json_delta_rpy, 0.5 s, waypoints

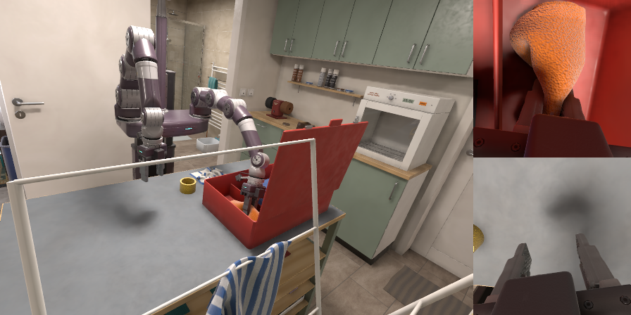R 424 -215 1014, 0 0 -100, 34 -94 0, 60. L 658 94 885, 24 -30 -92, -6 -95 29, 24. Base. Camera 1227 -504 1462, -70 60 -38, 60 79 13

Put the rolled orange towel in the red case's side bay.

{"right": {"position": {"x": -0.1, "y": -0.1, "z": 0.0}, "rotation": {"roll": 0.1, "pitch": 0.0, "yaw": 0.0}}, "left": {"position": {"x": -0.2, "y": 13.7, "z": -14.2}, "rotation": {"roll": 3.4, "pitch": 0.0, "yaw": 1.0}, "grip": 0.24}, "base": {"forward": 0.0, "left": -0.2, "turn_left": 0.0}}
